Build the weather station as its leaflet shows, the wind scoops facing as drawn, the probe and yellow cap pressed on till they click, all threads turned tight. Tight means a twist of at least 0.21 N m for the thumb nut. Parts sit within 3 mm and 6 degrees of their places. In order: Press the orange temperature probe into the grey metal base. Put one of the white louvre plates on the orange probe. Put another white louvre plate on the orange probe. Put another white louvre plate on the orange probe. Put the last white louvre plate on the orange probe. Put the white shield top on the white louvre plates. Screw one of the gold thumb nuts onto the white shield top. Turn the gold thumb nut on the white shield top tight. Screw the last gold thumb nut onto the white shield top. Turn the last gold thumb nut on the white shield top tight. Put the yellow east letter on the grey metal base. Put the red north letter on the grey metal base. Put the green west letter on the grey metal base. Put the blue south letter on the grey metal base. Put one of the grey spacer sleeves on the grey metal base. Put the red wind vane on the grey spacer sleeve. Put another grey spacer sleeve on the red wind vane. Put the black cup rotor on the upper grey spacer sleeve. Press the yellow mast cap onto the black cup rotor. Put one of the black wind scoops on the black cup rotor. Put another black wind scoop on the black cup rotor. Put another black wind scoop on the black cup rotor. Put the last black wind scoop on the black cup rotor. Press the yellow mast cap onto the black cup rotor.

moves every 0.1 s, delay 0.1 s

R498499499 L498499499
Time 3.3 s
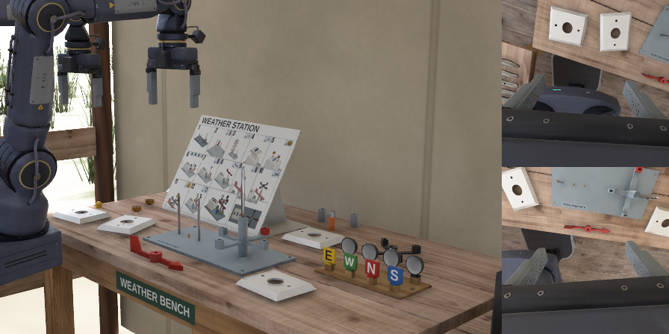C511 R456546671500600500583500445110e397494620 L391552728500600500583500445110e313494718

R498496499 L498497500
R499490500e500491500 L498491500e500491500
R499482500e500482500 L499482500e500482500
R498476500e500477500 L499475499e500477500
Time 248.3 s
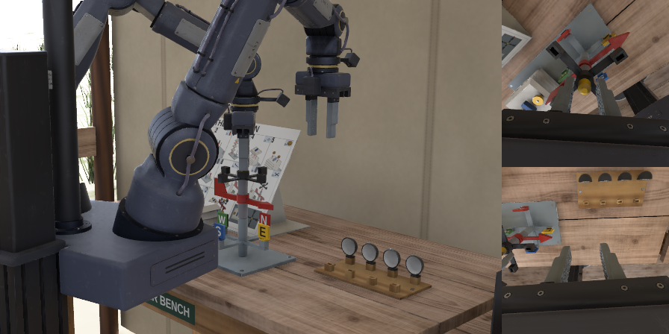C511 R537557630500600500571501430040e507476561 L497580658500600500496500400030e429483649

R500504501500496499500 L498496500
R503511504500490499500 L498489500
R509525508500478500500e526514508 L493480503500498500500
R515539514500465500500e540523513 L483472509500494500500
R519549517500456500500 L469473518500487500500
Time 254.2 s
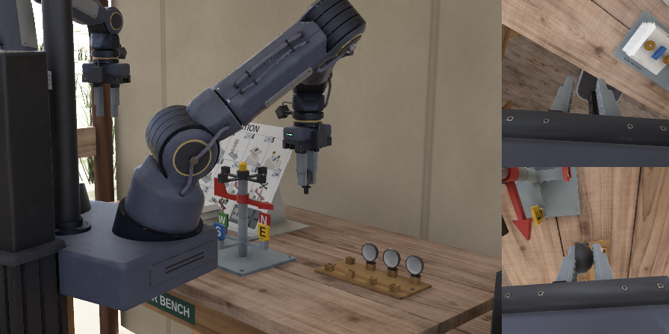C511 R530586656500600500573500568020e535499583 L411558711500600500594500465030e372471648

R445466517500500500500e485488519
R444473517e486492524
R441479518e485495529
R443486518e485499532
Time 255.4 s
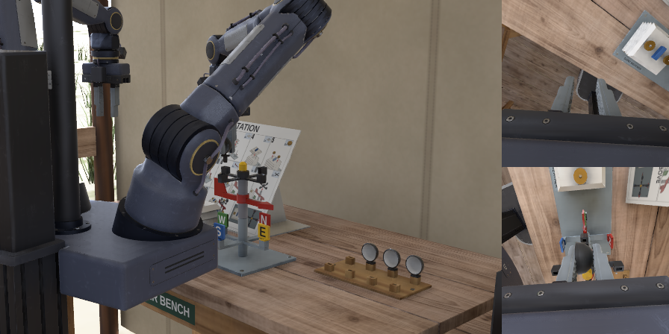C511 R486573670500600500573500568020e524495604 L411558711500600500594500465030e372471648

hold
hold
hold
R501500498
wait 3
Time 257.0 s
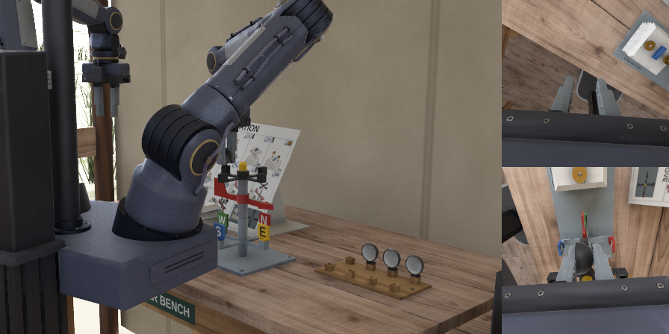C511 R486580670500600500573500568020e524497606 L411558711500600500594500465030e372471648

hold
R500499499500501500518
hold
R499499499500500500500
hold
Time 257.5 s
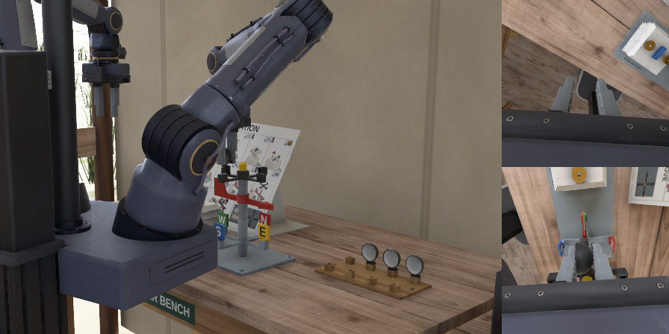C511 R487580670500600500574500568020e524497606 L411558711500600500594500465030e372471648

hold
R500500499
hold
hold
R500495499
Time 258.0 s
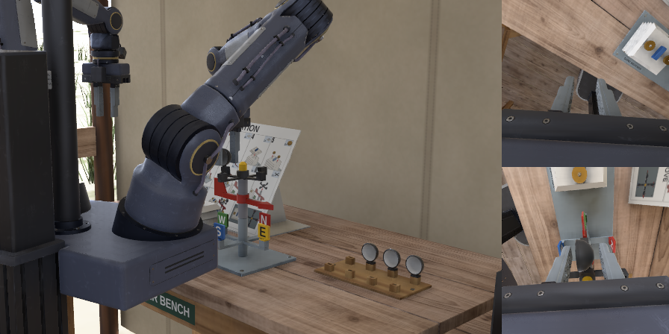C511 R486580670500600500573500568038e524497606 L411558711500600500594500465030e372471648

R500486499
R500473499
R501459498e496489488
R515462492
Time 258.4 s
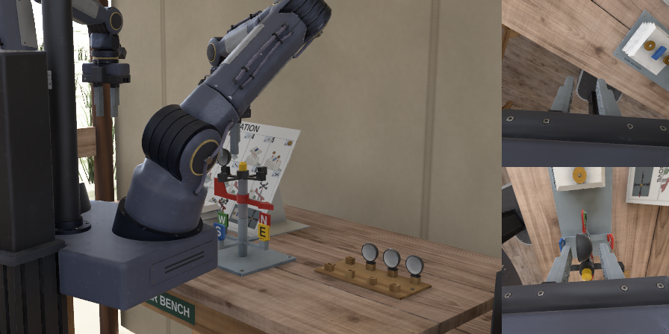C511 R487575670500600500573500568038e524495604 L411558711500600500594500465030e372471648

R539482483
R557502475
R562511472e514501461
R560515473e513504465
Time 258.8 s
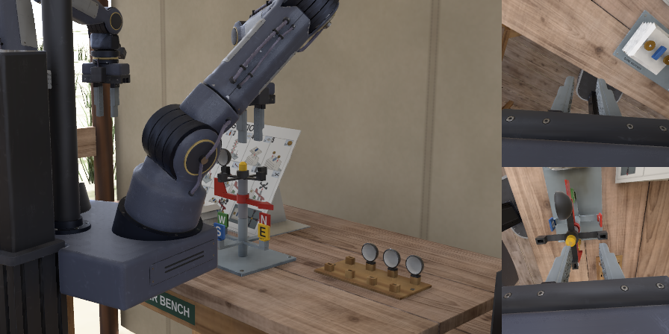C511 R503566663500600500573500568038e526491592 L411558711500600500594500465030e372471648

R561520473e512506469
R557525475e512508476
R556531475e514511480
R554534476e515515484
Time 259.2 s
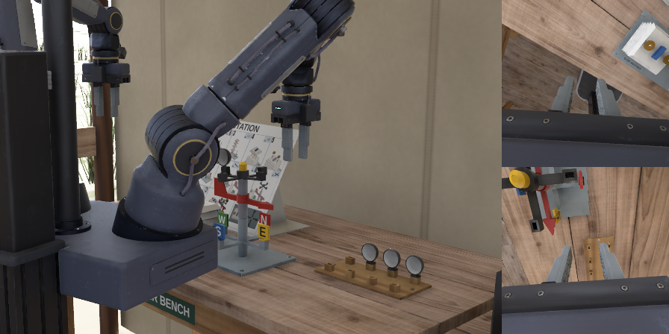C511 R528576653499600500573500568038e531493578 L411557711500600500594500465030e372471648

R552537477e516519487
R552540478e518522489
R549542479e519525492
R546542480e519527493
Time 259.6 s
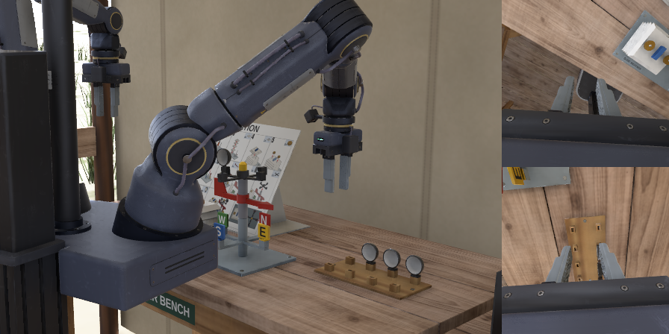C511 R550592643499600500573501568038e538501573 L411557711500600500594500465030e372471648

R543543480
R531536486
R517527492
R506517497
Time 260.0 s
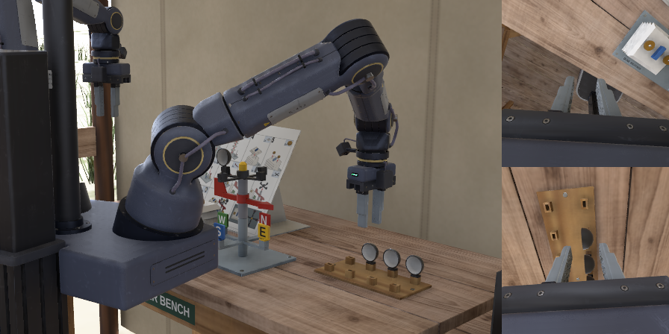C511 R566608637499600500573501568038e545512570 L411557711500600500594500465030e372471648

hold
hold
hold
hold
hold
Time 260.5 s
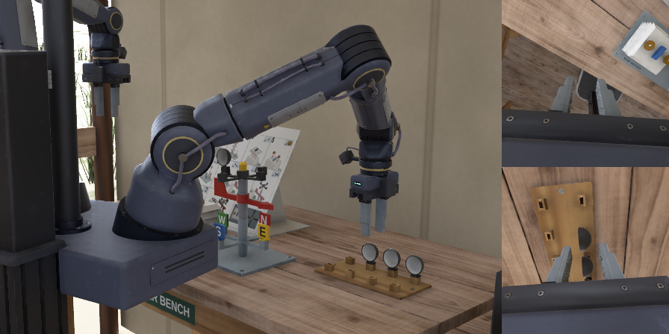C511 R567611636500600500573500568038e546514571 L411557711500600500594500465030e372471648

R498499500
hold
R498499500
hold
R499499500
R499500500
R499507500
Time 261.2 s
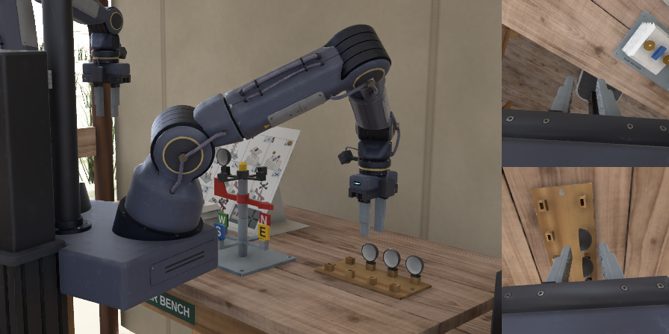C511 R566611637500600500573500568038e546514571 L411557711500600500594500465030e372471648

R499516499
R499525500
R500529500
R499527500e507519504
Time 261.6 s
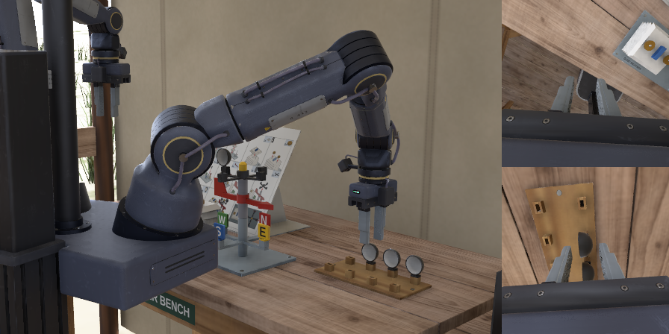C511 R566617637500600500573500568038e548517572 L411557711500600500594500465030e372471648

R499520499
R499509499
R500502499
R499499500
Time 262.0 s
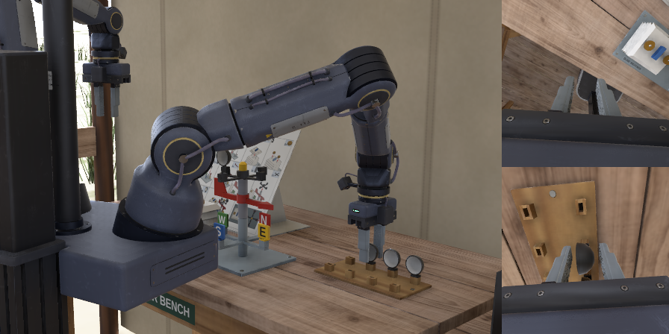C511 R566626637500600500573500568038e550523574 L411557711500600500594500465030e372472648

hold
R499499500500500500462
hold
hold
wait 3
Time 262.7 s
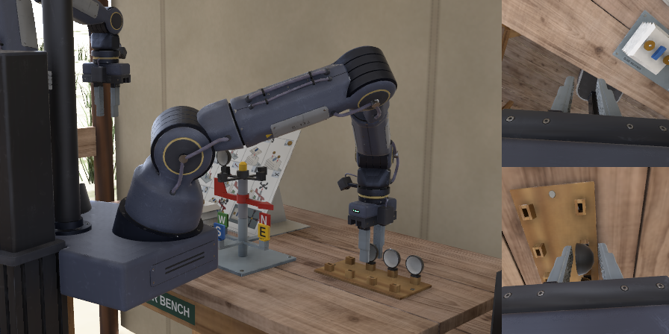C511 R566626637500600500573500568028e550523574 L411557711500600500594500465030e372472648

hold
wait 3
R499491499
R498482499500501500500
R494471500500508500500
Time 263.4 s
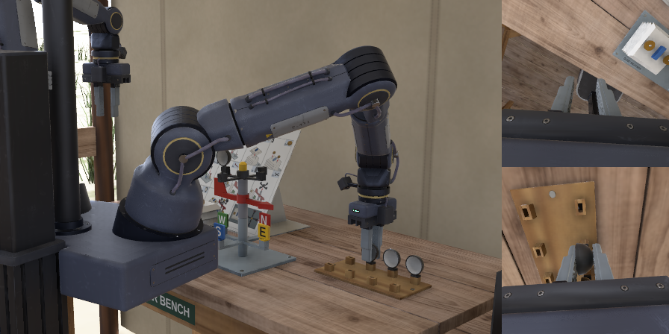C511 R566626637500600500573500568020e550523574 L411557711500600500594500465030e372472648

R487465502500517500500
R479466504500529500500
R472471504500539500500e485472503
R469474504500545500500e484473504
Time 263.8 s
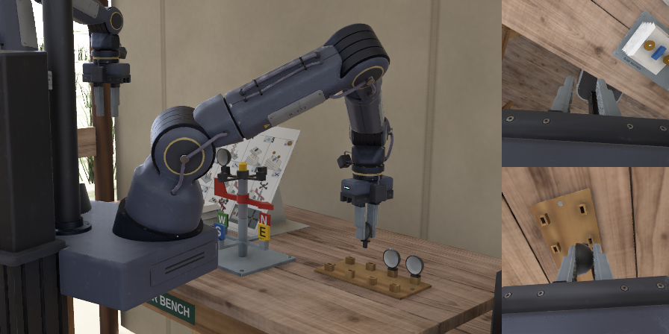C511 R562613638500600500587500549020e545512573 L411557711500600500594500465030e372472648

R469475505500546500500e483473506
R469475505500546500500e481473507
R469475505500546501500e480474506
R469475505500547501500e479475505
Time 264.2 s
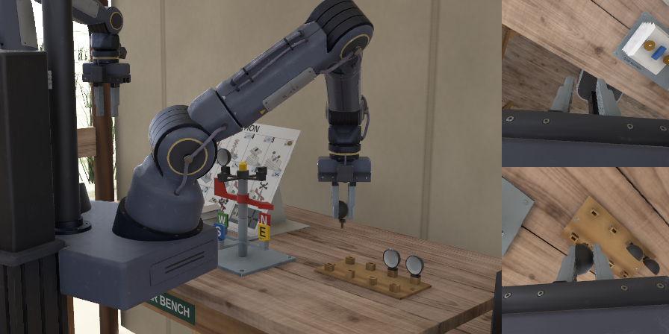C511 R549602640501600500599499487020e537500575 L411557711500600500594500465030e372471648

R469474505500547500500e478476504
R468474504500547500500e478478503
R468474505500547500500
R469475505500547500500
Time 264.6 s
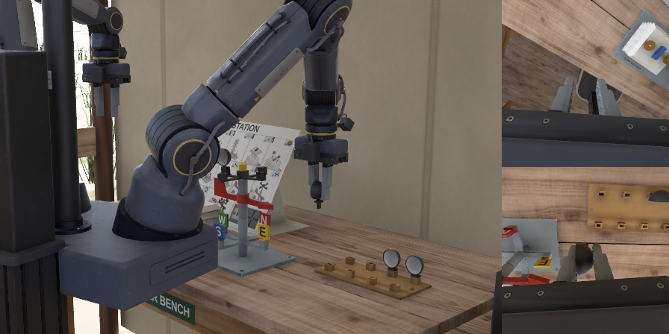C511 R537592642500600500570500429020e528490577 L411558711500600500594500465030e372471648

R469475505500546500500
R470475504501545501500
R469474504501547501500
R469475505500546500500
